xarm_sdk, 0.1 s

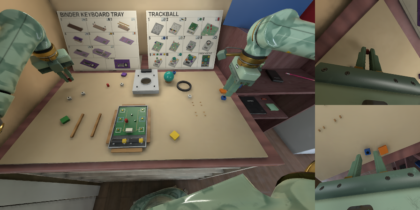R 439 -391 61, 1 0 -100, 89 -45 1, 31. L 711 267 60, 20 8 -98, 37 -93 0, 10. Base. Head -16 51. Camera 210 -21 364, 60 -17 -78, -27 -96 0
right.set_servo_cartesian([438.8, -391.1, 61.4, 179.4, -0.2, 63.0])
right.set_gripper_position(238)
left.set_servo_cartesian([710.5, 267.3, 60.5, 180.0, -12.4, 21.5])
left.set_gripper_position(80)
base.move(0.0, 0.0, 0.0)
head.move(-15.9, 51.2)

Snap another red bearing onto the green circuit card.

right.set_servo_cartesian([438.8, -391.2, 61.4, 179.3, -0.2, 63.0])
left.set_servo_cartesian([673.8, 230.0, 63.2, 180.1, -11.7, 29.2])
left.set_gripper_position(3)
